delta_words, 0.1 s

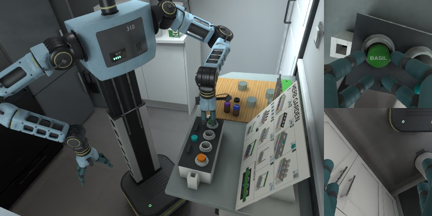R -398 767 569, 0 100 0, 82 0 58, 112, tips 19 -66 131, 19 66 131, -19 66 131, -19 -66 131. L 109 657 701, 0 100 0, -11 0 -99, 31, tips 18 23 130, 19 -24 131, -19 -13 128, -19 13 128. Base. Camera 761, -9 62 78, 99 14 0

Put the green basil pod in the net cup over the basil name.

R right 0i500500500m500500500 L right 2 up 16 away 3 tipaway 0 open 9t500505501i500495500m500488502r500512502
